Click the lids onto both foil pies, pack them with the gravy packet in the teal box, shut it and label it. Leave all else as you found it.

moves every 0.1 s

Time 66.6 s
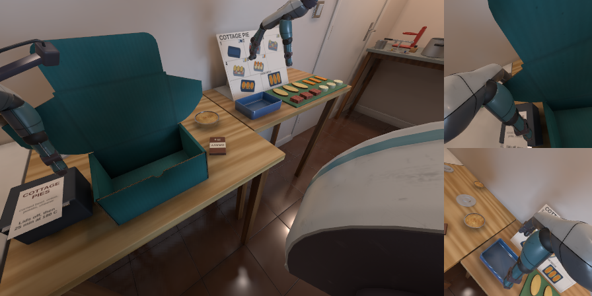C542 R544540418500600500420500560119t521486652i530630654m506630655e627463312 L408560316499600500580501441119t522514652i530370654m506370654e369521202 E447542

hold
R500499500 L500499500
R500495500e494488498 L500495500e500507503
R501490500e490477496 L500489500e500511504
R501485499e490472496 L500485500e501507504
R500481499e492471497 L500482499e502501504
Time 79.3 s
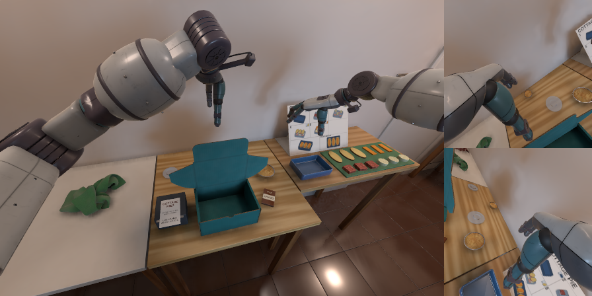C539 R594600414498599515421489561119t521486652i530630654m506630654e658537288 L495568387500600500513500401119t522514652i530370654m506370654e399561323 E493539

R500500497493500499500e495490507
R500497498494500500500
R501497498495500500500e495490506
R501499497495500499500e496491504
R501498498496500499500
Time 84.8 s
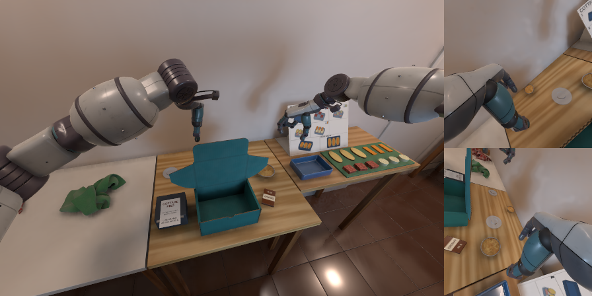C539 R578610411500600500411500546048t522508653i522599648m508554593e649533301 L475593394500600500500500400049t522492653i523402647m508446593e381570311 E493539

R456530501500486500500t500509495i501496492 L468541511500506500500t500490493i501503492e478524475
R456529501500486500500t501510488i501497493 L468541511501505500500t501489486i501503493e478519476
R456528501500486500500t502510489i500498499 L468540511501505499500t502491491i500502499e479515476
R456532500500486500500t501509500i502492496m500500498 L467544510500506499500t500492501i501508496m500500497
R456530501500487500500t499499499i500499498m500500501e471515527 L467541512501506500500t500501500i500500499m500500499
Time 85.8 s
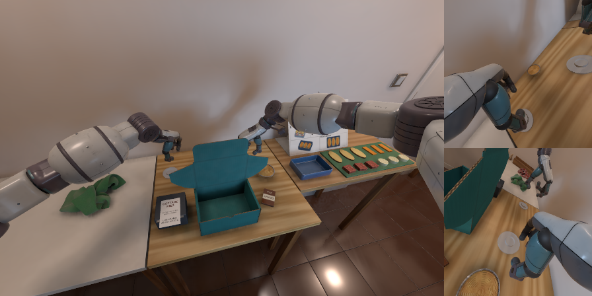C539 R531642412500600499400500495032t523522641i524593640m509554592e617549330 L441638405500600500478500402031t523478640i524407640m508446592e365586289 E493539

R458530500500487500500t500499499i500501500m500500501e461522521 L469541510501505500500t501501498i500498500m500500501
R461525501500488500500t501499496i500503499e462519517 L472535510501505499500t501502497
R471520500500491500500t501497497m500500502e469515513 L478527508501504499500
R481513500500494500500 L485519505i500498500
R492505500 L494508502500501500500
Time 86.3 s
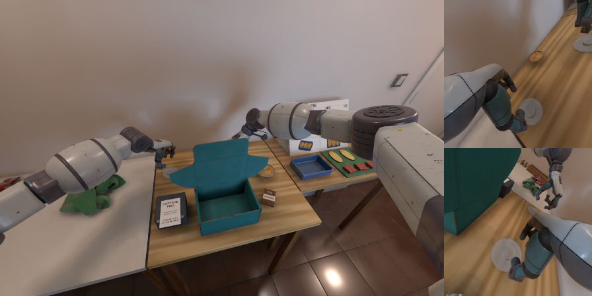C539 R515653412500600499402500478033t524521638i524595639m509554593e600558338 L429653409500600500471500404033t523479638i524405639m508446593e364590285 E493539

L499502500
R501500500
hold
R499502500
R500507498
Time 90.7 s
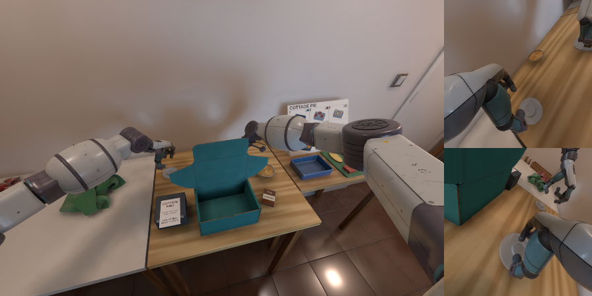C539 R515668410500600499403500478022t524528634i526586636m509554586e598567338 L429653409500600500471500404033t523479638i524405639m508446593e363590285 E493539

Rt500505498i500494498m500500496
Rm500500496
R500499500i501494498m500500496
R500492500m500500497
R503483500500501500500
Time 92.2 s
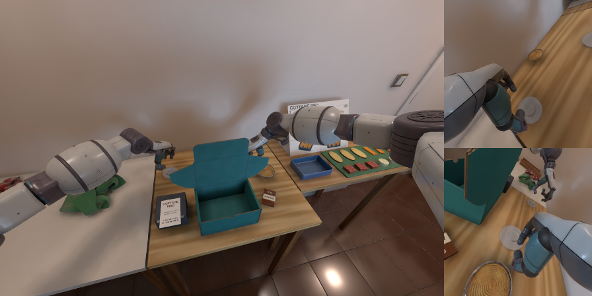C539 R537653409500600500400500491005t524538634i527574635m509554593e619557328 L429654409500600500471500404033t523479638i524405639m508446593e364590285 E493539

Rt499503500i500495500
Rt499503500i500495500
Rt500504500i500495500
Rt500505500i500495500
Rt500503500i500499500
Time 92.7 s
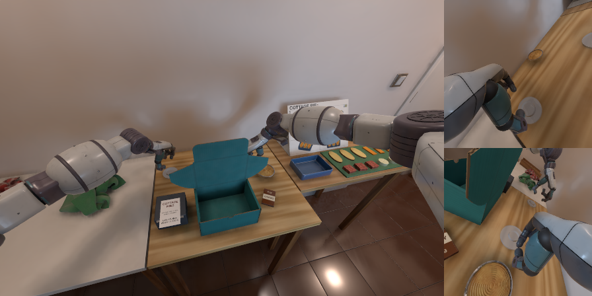C539 R537653409500600500400500491000t524544634i528567636m509554593e619557329 L429654409500600500471500404033t523479638i524405639m508446593e363590285 E493539

R496500499500498500500t500498500i499508500
R491499497500494500500t500493499i498512499
R484500495500489500500t500490501i498514500
R477500494500485500500t500489501i498512500
R473500494500483499500t500489501i498512500e475502514
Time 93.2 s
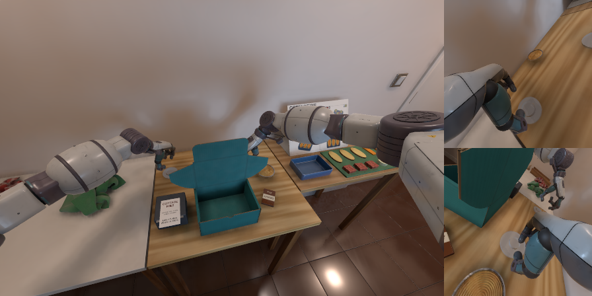C539 R529653406499600500404499473015t524533634i525583636m509554593e613558331 L429654409500600500471500404033t523479638i524405639m508446593e363590285 E493539

R472499493500482499500t501491499i499511500e472500515
R476498494500484500500t499490503i498510504e475501512
R482499495499488500500t500493503
R490500496499493499500t499495503
Rt500498501
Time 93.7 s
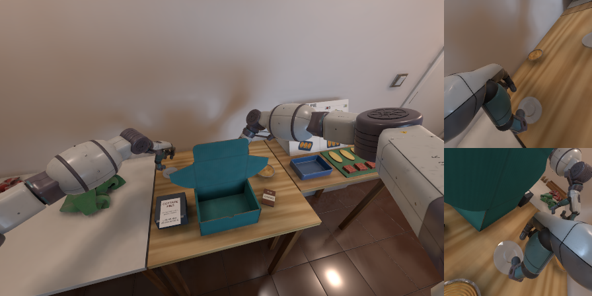C539 R519653404500600500412500453033t523522637i523595639m509554593e602559337 L429654409500600500471500404033t523479638i524405639m508446593e363591285 E493539

hold
hold
R500502500
R499507501
R499513502
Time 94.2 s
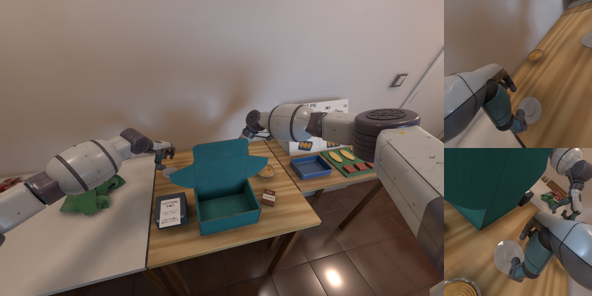C539 R519655404500600500412500453033t524521637i523595639m509554593e601560337 L429654409500600500471500404033t523479638i524405639m508446593e363591285 E493539

R499519502
R500521502
R500519501e495509501
R500515500e496505501
R500508500
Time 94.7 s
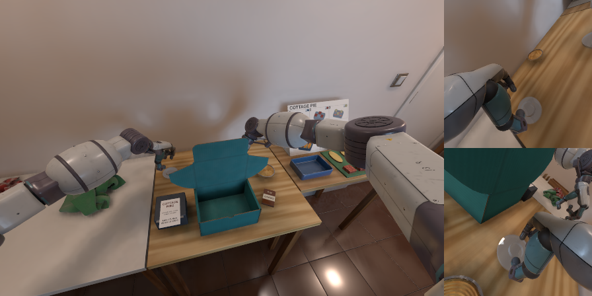C539 R519664404500600500412500453033t524521637i523595639m509554593e598565337 L429654408500600500471500404033t523479638i524405639m508446593e363591285 E493539

hold
hold
hold
hold
R499501501
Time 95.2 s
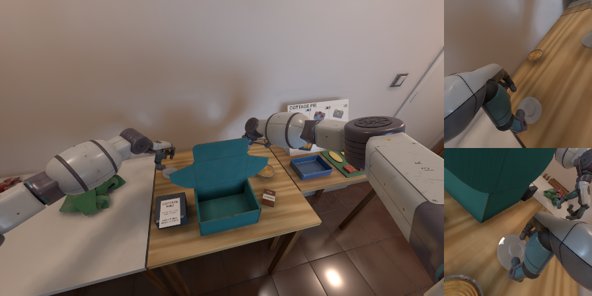C539 R519664405500600500412500453033t524521637i523595639m509554593e598565338 L429654409500600500471500404033t523479638i524405639m508446593e363590285 E493539

R499503501
R499505501
R500506501
R500506500
R500506499
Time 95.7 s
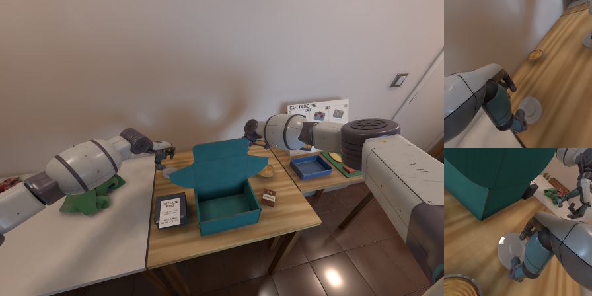C539 R519667405500600500412500453033t524521637i523595639m509554593e597567338 L429654409500600500471500404033t523479638i524405639m508446593e363590285 E493539

R500505500
R500500500
hold
hold
hold
hold
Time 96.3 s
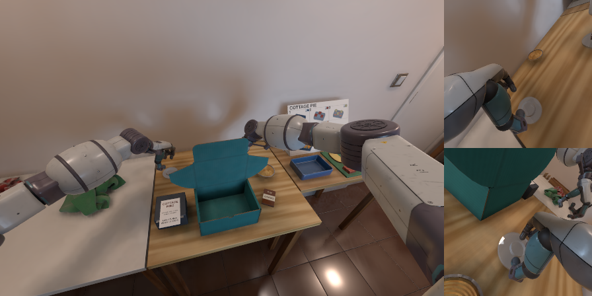C539 R519667405500600500412500453033t524521637i523595639m509554593e597568338 L429654409500600500471500404033t523479638i524405639m508446593e363590285 E493539

hold
R500501500
R500502500t501502496i501498497
Rt500505496i501495496
R500502500t500505497
Rt500504499i501496499
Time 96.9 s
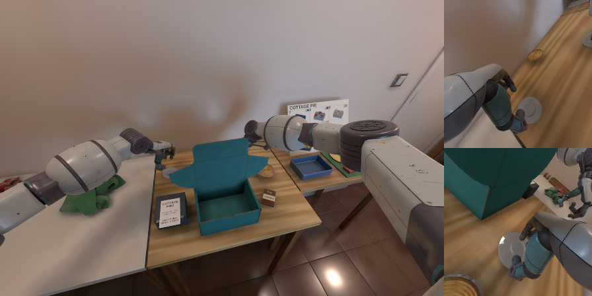C539 R519668405500600500412500453027t524525634i525591636m509554593e597568338 L429654408500600500471500404033t523479638i524405639m508446593e363590285 E493539

Ri500496500
Ri501495500
Rt500502500i501494500
Rt500501500i500499500
Rt500504499i500497498m500500499
Rm500500497
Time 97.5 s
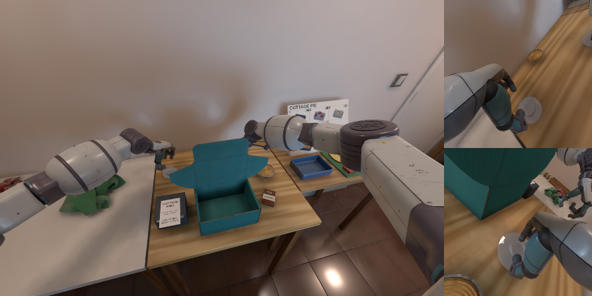C539 R519667405500600500412500453022t524528634i525586635m509554592e597568338 L429654409500600500471500404033t523479638i524405639m508446593e363590285 E493539

Rt500504499i501496499m500500496
Rm500500496
Rm500500497
hold
hold
R500497500
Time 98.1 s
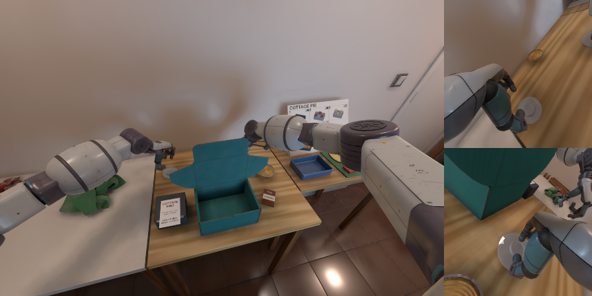C539 R519667405500600500412500453022t524528634i525586635m509554587e597568338 L429654409500600500471500404033t523479638i524405639m508446593e363591285 E493539

R500493500
R500487501
R502482500500501500500t500505498i500495498m500500499
R513477501500505500500i501494498m500500497
R526475502500510500500m500500496e530481490
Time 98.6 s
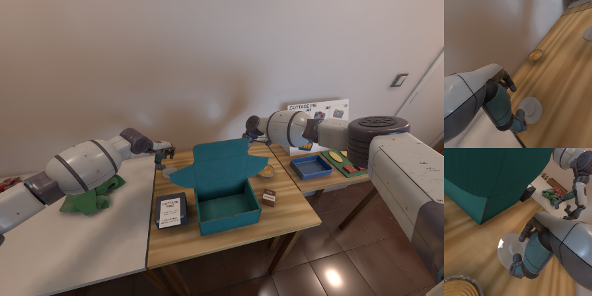C539 R521660405500600500410500456021t524529634i525586636m509554586e601564336 L429654409500600500471500404033t523479638i524405639m508446593e363590285 E493539

R538476503500514501500m500500496e538480485
R543480503500516501500m500500496e541484481 L501501499
R547485504500518501500m500500497e541489478 L501507498
R548490504500518501500t501506498m500501497e538491477 L501514496
R547492504500517500500t501507498i501492497 L501518495
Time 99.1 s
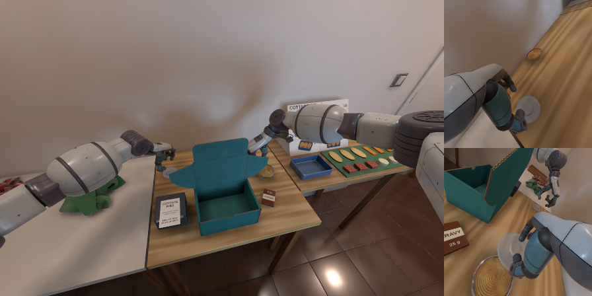C539 R543650407500600500401500484021t524529634i526586636m509555580e622556326 L429657408500600500471500404033t523479638i524405639m508446593e363592284 E493539

R543495503500515500500t501508498i501491497m500501498 L501521495
R533497502500512500500t501509497i501490496 L501520497
R522498502500508500500t500508497i501491497 L500516500
R510499501500504500500t500505498i501494498 L500509500
hold
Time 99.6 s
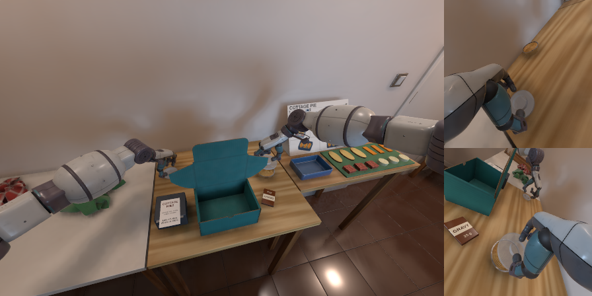C539 R558648408500600500400500504022t524529634i525586636m509555579e632555319 L429665406500600500471500404033t523479638i524405639m508446593e364595283 E493539

hold
hold
L500500500
L500501499
L499503499
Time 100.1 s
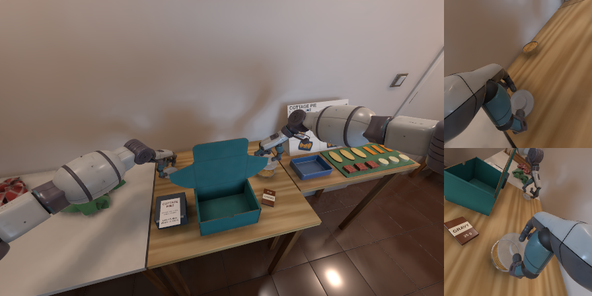C539 R559648408500600500400500504022t524529634i525586636m509555579e632555319 L429666406500600500471500404033t523479638i524405639m508446593e364595283 E493539

L499505499
L500506500
L500506500
L500506500
L500506500
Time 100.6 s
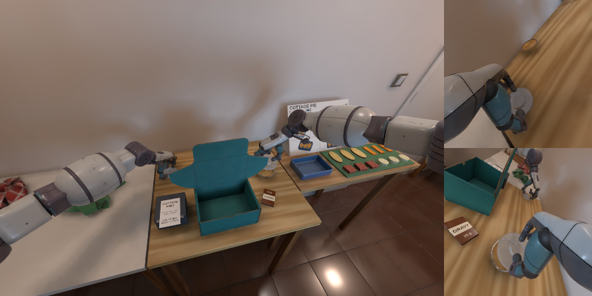C539 R559648408500600500400500504022t524529634i525586636m509555579e632555319 L429669406500600500471500404033t523479638i524405639m508446593e365597283 E493539

L500506499
L500500500
hold
L500500500
hold
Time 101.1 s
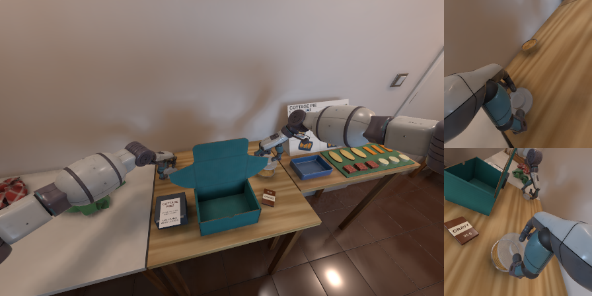C539 R559648408500600500400500504022t524529634i525586636m509555579e632555318 L429668406500600500471500404034t523479638i524405639m508446593e365597282 E493539

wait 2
L500501500
L500502500t500498497i500502497
Lt501495496i501505496
L500502500
Lt501496498i501504498
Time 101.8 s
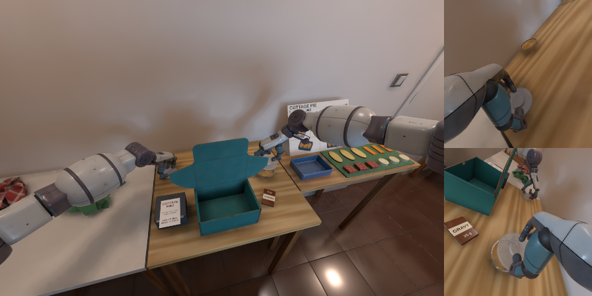C539 R559648408500600500400500504022t524529634i525586636m509555579e632555318 L429669406500600500471500404027t524474634i525409635m508446593e365597282 E493539

Lt500498499i501504499
Li501505500
Lt500498500i501505500
Lt500497500i499500500
Lt500496499i500502499m500500499
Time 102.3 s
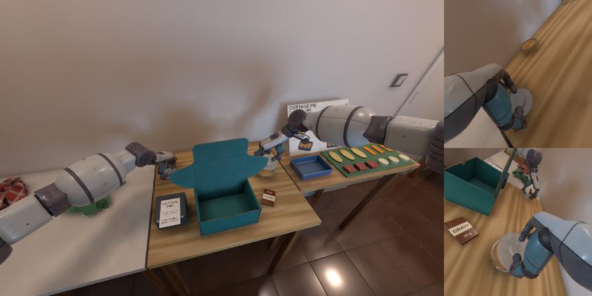C539 R559648408500600500400500504022t524529634i525586636m509555579e632555319 L429669406500600500471500404023t524473634i525413635m508446593e365597283 E493539

Lm500500497
Li500504499m500501496
Lm500500496
Li501504499m500500497
hold
Lm500500499
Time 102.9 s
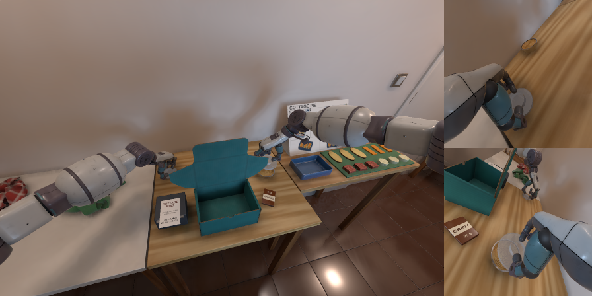C539 R559648408500600500400500504022t524529634i525586636m509555579e632555319 L429669406500600500471500404022t524472633i525413635m508446588e365597283 E493539

L500500500
L500497500
L500494500
L500488500
L502483502t500496499i500505499m500500498
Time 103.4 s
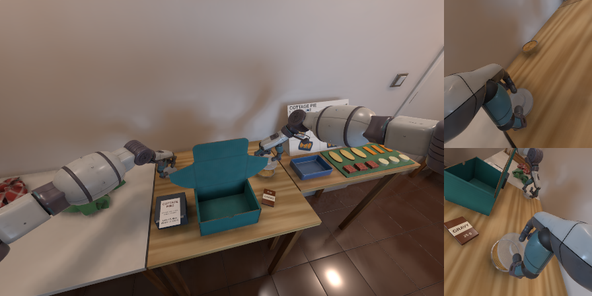C539 R559648408500600500400500504022t524529634i525586636m509555579e632555318 L429665406500600500471500404022t524472633i526413635m508446587e364596282 E493539

L510480509500502500500m500500496
L520480517500503500500
L529483526500505500500m500500496
L534488532500506500500i501505498m500500496
L537490534500506500500t500495499i501506498e534495536
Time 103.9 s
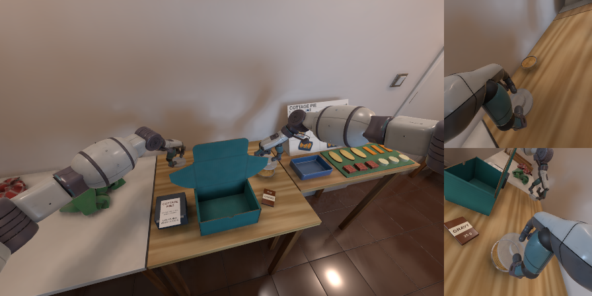C539 R559648408500600500400500504022t524529634i525586636m509555579e632555319 L443657418501600499463500407022t524472634i525413635m508446581e373594293 E493539

L536490534500505501500t500494498m500499497e535493535
L536489534501506501500t500493498i501508497e537493533
R500501499 L537491533501506500500t500492497e540494531
R499506498 L537490534501506500500t501491497i502510496e542492530
R499512497 L536490534501506500500t501490497
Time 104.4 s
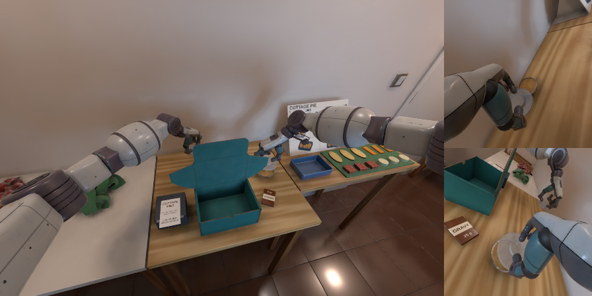C539 R558650408500600500400500504022t524529634i525586636m509555579e632555319 L462651436500600499453500412022t524471634i525413635m508445579e394590312 E493539

R499519495 L534492531501505500500
R499520496 L531492528501504501500
R499517498 L523493522501503501500
R499514499 L515496515501503500500
R499508499 L506498507
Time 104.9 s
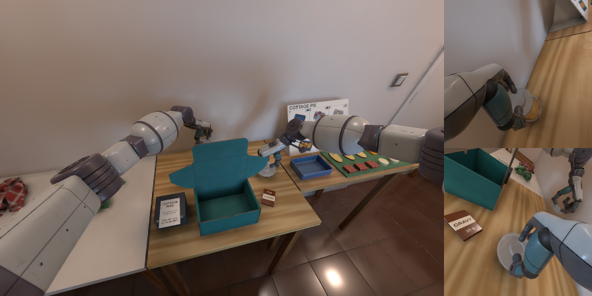C539 R558659406500600500400500504022t524529634i525586636m509555579e631560319 L475648447500600499447499415022t524471634i526413635m508445579e415586322 E493539

hold
Lt501492497i501509497
Lt500495498i500506498
Lt500496498i500505498
Li501505498
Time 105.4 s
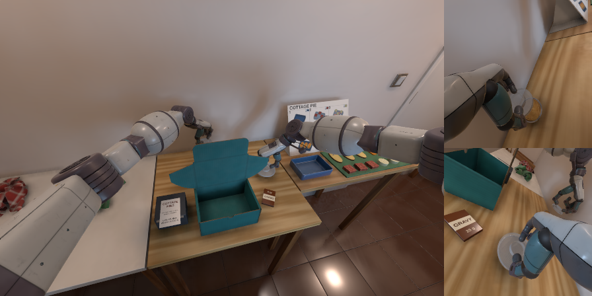C539 R558659406500600500400500504022t524529634i525586636m509555579e631560319 L475648448500600500447500415022t524471634i525413635m508445579e415585323 E493539

R500501500
R500503500 L500500500t500496499
R500504500
R500505500e498499502
R500504501
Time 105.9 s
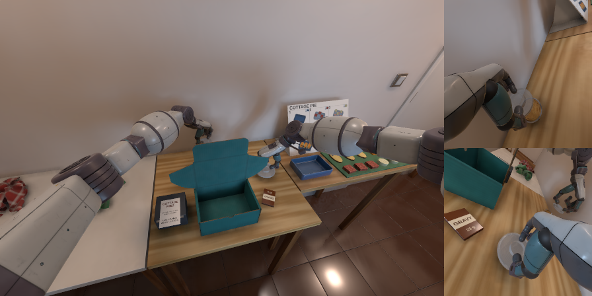C539 R558661406500600500400500504022t524529634i525586636m509555579e631561319 L475648448500600500447500415022t524471634i525413635m508445579e415585323 E493539

R500505501
R500506500
R500508499t500506498
R500509500t500507497i501493498
R500511500t500508497i501492498
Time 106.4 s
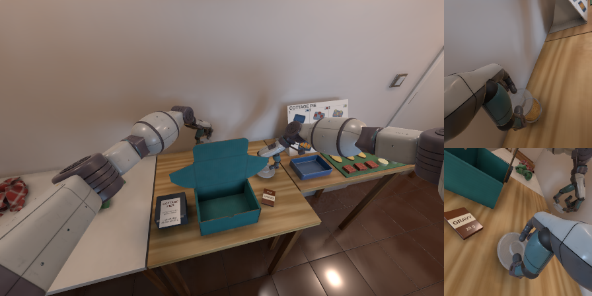C539 R558662407499600500400499504022t525529633i525587634m509555579e630561320 L475648448500600500447500415022t524471634i525413635m508445579e416586323 E493539

R500512500t500509497i501491498
R500513500t500510498i501489498
R500515500
R500517500
R500502502500500500500i502489498 L500502503
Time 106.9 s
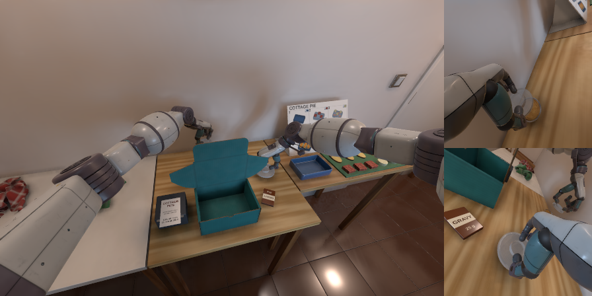C539 R558662408499600501400499504022t524528633i525586634m509555579e630562321 L475648448500600500447500415022t524471634i525413635m508445579e416586324 E493539

R500502501
hold
hold
L500500499
hold
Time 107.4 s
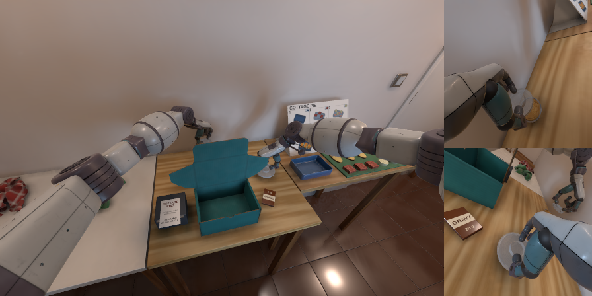C539 R558661407499600501400499504022t525528634i526586635m509555579e631562319 L475648448500600500447500415022t524471634i525413635m508445579e415586323 E493539

R500503500
R500501499
R500499499
hold
R500499500500500499500t501508497i501492497
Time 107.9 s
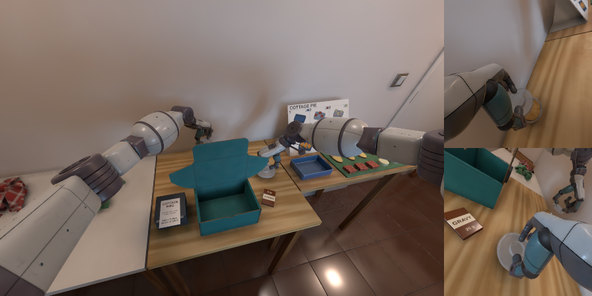C539 R558661406499600501400499504022t524528634i526585635m509555579e631562318 L475648447500600500447500415022t524471634i525413635m508445579e415586322 E493539

Rt501505497i500495498
Rt501506497 L500501500
Rt500505498
hold
R500499500
R501492499
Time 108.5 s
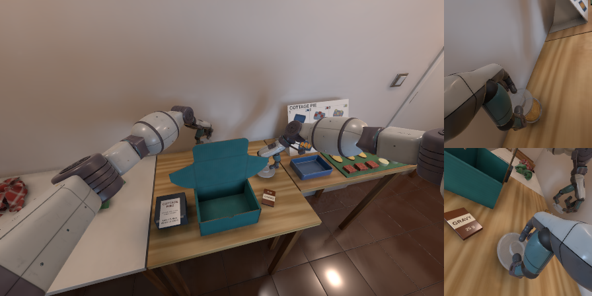C539 R558661406500600501400500504022t525529634i525586636m509555579e631561319 L475648448500600500447500415022t524471634i525413635m508445579e415586323 E493539

R502484497
R508475489500502500500t500506498i501493498e515483489
R515472479499504500500t500504498i501494498e525479479
R523473470499505501500t500505498i501493498e534480469
R528480462499506501500t500506498i501492497e538485461
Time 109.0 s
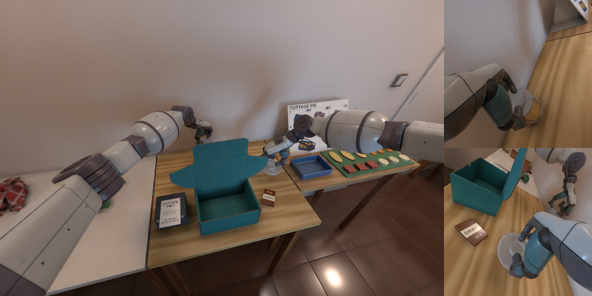C539 R564649399500600501400500508022t525529634i525586636m509556579e641553310 L475649448500600500447500415022t524471634i525413635m508445579e416586323 E493539

R529483460500507500500t500507498e538487456
R526481460500507500500t500508497i502490496e535487454
R519480457499508500500t500509497e531489455
R510480455499509500500t501510497i502489496e528491455
R493478459499510501500e521492463
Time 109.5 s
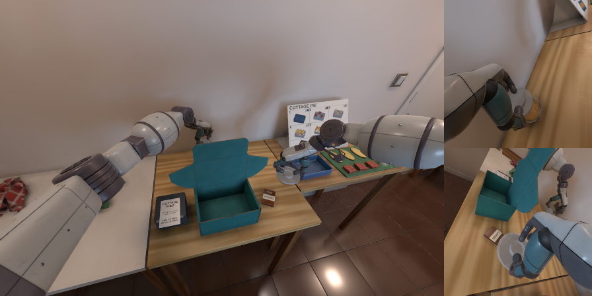C539 R575639376501600501403500523022t524529634i525586636m509556579e659547286 L475649447500600500447500415022t524471634i525413635m508445579e416586323 E493539

R477479463499510501500
R463483470499508500500i502489495
R456486477499507500500
R453487482499507501500
R452488483500507501500e491493516
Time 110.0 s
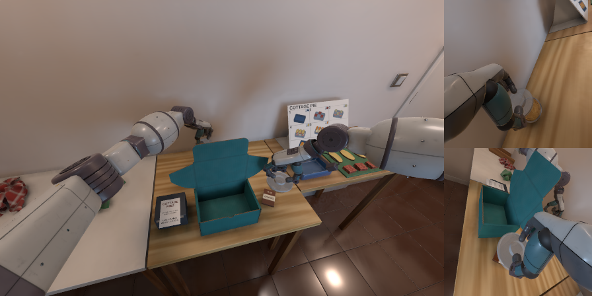C539 R557630361500600500408500538022t525528634i526586636m509555579e662544281 L475649448500600500447500415022t524471634i525413635m508445579e416586323 E493539

R452487483500507501500e489490520
R452488483500507501500e486491524 L501500499
R451493485500507500500e483495529 L500509497
R449497490500507500500e479497534 L500515496
R451502496500507501500e474500537 L500520496
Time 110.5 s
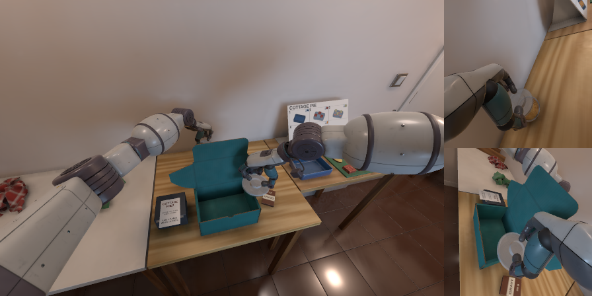C539 R530625353501600500413501550022t525528634i526586635m509555579e653540296 L475652447500600500447500415022t524471634i525413635m508445579e415587322 E493539

R456508500500507501500e473504536 L501523496
R468509503500506501500e477506528 L501522497
R479506503500504501500 L501515499
R491502502 L501507500
hold
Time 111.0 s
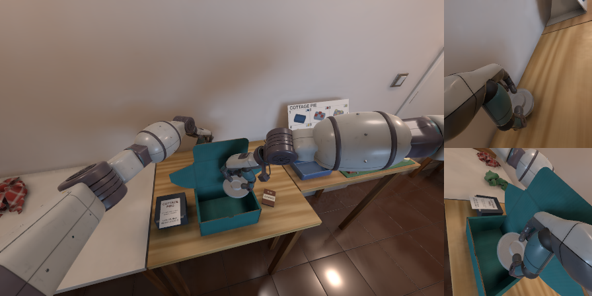C539 R515629354500600499418500557022t525528634i526586635m509555579e643542309 L476661445500600500447500415022t524471634i525413635m508445579e417591321 E493539

hold
Rt500509497i501490496
Rt500506498i501493498
Rt500505498i501494498 L499502500
L500503500
